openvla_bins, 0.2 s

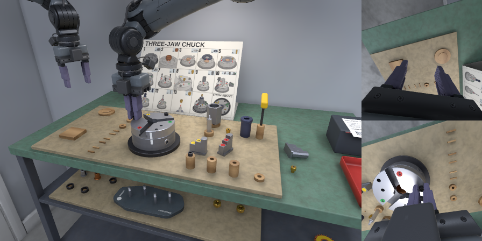R -136 -18 696, 2 90 43, -93 -14 35, 12. L -362 -137 823, 2 90 43, 69 -33 65, 62. Base. Camera 382, -2 -90 -43

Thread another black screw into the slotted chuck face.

128 128 128 130 207 166 0 128 128 128 128 128 128 168 128 128 128
